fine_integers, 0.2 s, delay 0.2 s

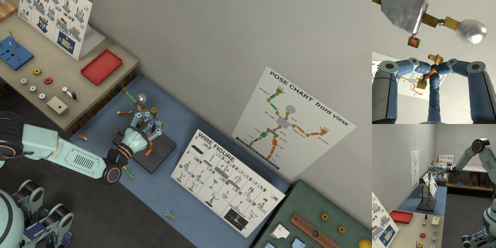R 533 -353 1069, 100 -3 0, -1 -15 99, 9, tips 0 -15 132, 10 6 132, -9 6 131. Base. Camera 63 -682 2192, 41 18 -89, 56 -82 9
53319,-35305,106863,13341,11054,12995,945,0,-1494,13164,1017,616,13159,-938,637,13132,0,0,0

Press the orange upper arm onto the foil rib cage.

53535,-35247,106855,13272,10905,12991,0,0,-579,12660,392,-308,12373,-639,-329,12622,19,-2,0
